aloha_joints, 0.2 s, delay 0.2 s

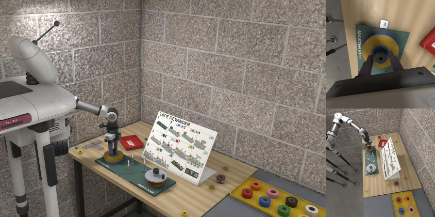R joints -72 109 102 119 79 70 -155, 653 110 74, 1 0 -100, 93 38 1, 45. Torso joints 642. Base. Camera -405 -1215 996, 69 62 -36, 68 -74 3
[-1.260, 1.899, 1.787, 2.079, 1.384, 1.228, -2.708, 0.41, 0.642, 0.000, 0.000, 0.000]

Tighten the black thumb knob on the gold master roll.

[-1.255, 1.897, 1.790, 2.074, 1.386, 1.228, -2.707, 0.00, 0.642, 0.000, 0.000, 0.000]
